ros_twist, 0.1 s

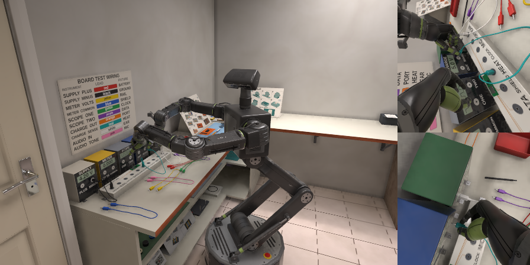R 557 -208 83, 65 23 -73, -50 -59 -63, 1, tips 14 36 125, 16 57 126, 6 45 63, -10 44 56, -22 42 51. L 653 -60 125, 62 -18 -76, 40 91 12, 12, tips 15 -28 124, 15 -66 125, 6 -44 74, -10 -40 66, -22 -39 59. Base. Camera 547 1270 665, -19 -93 -32, -98 21 -2

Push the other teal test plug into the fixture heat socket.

right_twist: {linear: {x: 0.007, y: -0.007, z: -0.001}, angular: {x: 0.00, y: 0.00, z: 0.00}}
right_gripper: {position: 0.000}
right_thumb: {thumb_x: 0.000, thumb_y: 0.000, thumb_z: 0.000}
right_index: {index_x: 0.000, index_y: 0.000, index_z: 0.000}
right_middle: {middle_x: 0.000, middle_y: 0.000, middle_z: 0.000}
right_ring: {ring_x: 0.000, ring_y: 0.000, ring_z: 0.000}
right_little: {little_x: 0.000, little_y: 0.000, little_z: 0.000}
left_twist: {linear: {x: 0.000, y: 0.000, z: 0.000}, angular: {x: 0.00, y: 0.00, z: 0.00}}
left_gripper: {position: 0.012}
left_thumb: {thumb_x: 0.000, thumb_y: 0.000, thumb_z: 0.000}
left_index: {index_x: 0.000, index_y: 0.000, index_z: 0.000}
left_middle: {middle_x: 0.000, middle_y: 0.000, middle_z: 0.000}
left_ring: {ring_x: 0.000, ring_y: 0.000, ring_z: 0.000}
left_little: {little_x: 0.000, little_y: 0.000, little_z: 0.000}
cmd_vel: {linear: {x: 0.000, y: 0.000}, angular: {z: 0.00}}
